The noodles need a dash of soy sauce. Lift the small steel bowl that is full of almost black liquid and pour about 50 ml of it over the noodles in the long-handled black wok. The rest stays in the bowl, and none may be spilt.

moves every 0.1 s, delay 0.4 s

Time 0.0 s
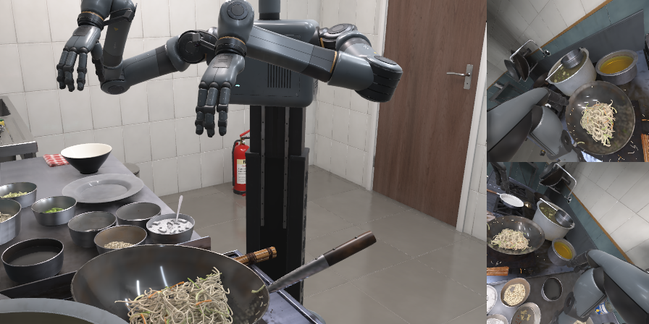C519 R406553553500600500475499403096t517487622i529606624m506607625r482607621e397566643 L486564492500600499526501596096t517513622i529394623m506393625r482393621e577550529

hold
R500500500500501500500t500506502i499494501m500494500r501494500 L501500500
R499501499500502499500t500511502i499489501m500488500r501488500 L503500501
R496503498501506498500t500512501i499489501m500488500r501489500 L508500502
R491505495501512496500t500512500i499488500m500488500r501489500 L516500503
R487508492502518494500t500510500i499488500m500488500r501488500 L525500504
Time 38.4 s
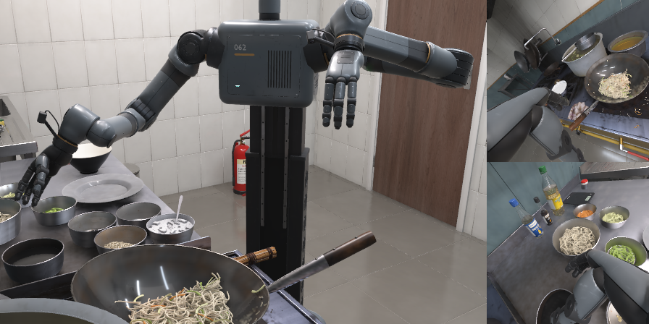C519 R367620532483564425431547555075t517501624i528592625m506592625r483592621e417595639 L549564505500600499526501597096t517513622i529394623m506393625r482393621e634549565

hold
hold
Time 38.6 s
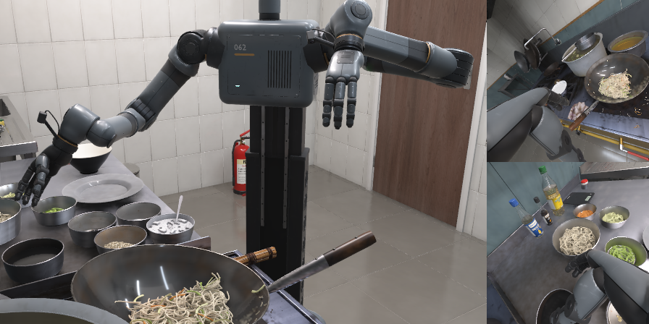C519 R367620532483564425431547555075t517501624i528592625m506592625r483592621e417595639 L549564505500600499526501597096t517513622i529394623m506393625r482393621e634549565

hold
hold
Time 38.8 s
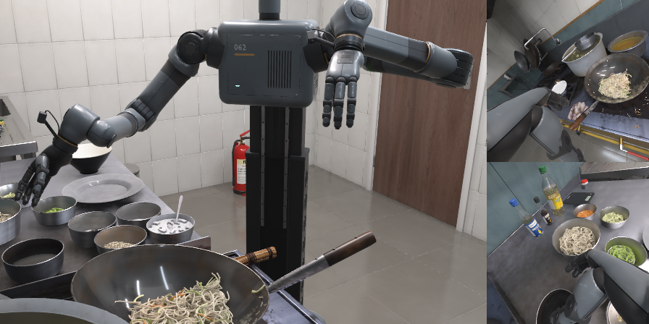C519 R367620532483564425431547555075t517501624i528592625m506592625r483592621e417595639 L549564505500600499526501597096t517513622i529394623m506393625r482393621e634549565

hold
hold
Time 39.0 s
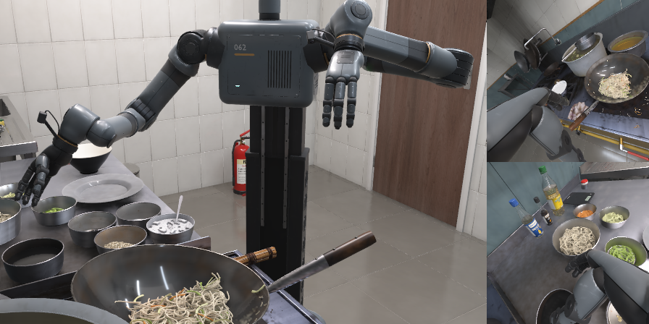C519 R367620532483564425431547555075t517501624i528592625m506592625r483592621e417595639 L549564505500600499526501597096t517513622i529394623m506393625r482393621e634549565

done
